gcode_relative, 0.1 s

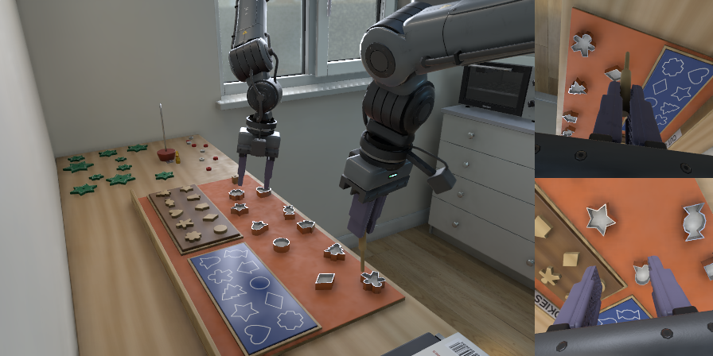R 349 -322 113, 15 -6 -99, -86 48 -16, 51. L 353 62 180, 3 -22 -97, 99 12 0, 11. Base. Camera 744 485 499, -44 -81 -39, -88 48 -3

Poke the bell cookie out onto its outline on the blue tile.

T1 G91 G1 X4.1 Y11.1 Z-16.5 A1.0 B1.9 C-9.6 S48.2
T2 G91 G1 X0.0 Y0.0 Z0.0 A0.0 B0.0 C0.0 S0.0
